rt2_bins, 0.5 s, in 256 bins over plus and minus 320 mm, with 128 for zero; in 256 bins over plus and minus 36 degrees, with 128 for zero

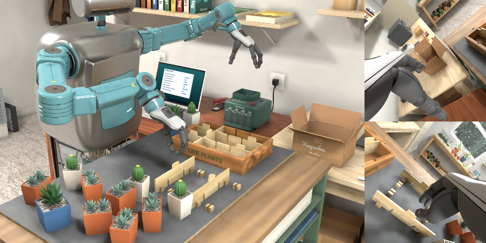R 505 -176 119, 9 -1 -100, 99 -10 9, 15, tips 15 32 124, 21 62 126, 4 62 125. L 468 400 264, 0 0 -100, -100 0 0, 96, tips 15 12 123, 21 -106 124, 4 -106 125. Base. Camera 1147 -1203 695, -48 79 -37, 85 52 1

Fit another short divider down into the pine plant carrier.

0 128 128 118 128 128 128 215 128 128 128 128 128 128 128 128 128 128 128 128 128 128 128 0 128 128 128 128 128 128 128 128 128 128 128 128
